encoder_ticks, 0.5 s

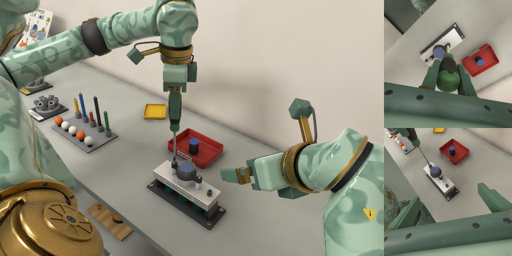R joints 51 75 -20 119 -89 88 -57, 431 -260 269, 25 71 -66, 94 -33 0, 110. L joints 108 5 -71 88 -136 142 171, 429 -26 283, 0 0 -100, 65 76 0, 32. Torso joints 300. Base. Camera 80 -455 614, 57 60 -57, 75 -66 5
2626,2902,1825,3403,1038,3048,1404,110,3282,2105,1236,3049,504,3659,3989,32,300,0,0,2048

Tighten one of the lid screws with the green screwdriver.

2628,2901,1825,3403,1037,3049,1404,110,3275,2110,1228,3062,515,3639,3946,22,300,0,0,2048
